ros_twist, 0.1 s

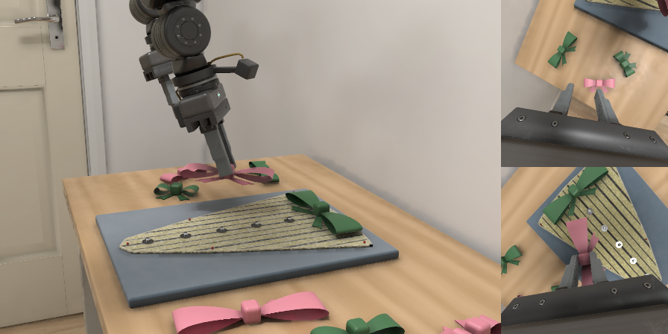R 492 17 852, 31 -10 -95, -31 -95 0, 21. L 457 268 893, 31 -19 -93, -87 -45 -20, 40. Camera 369 -842 1114, 18 94 -29, 98 -18 1

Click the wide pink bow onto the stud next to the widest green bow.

right_twist: {linear: {x: 0.066, y: -0.043, z: -0.011}, angular: {x: 0.01, y: 0.00, z: -0.66}}
right_gripper: {position: 0.012}
left_twist: {linear: {x: 0.000, y: 0.000, z: 0.000}, angular: {x: 0.00, y: 0.00, z: 0.00}}
left_gripper: {position: 0.040}
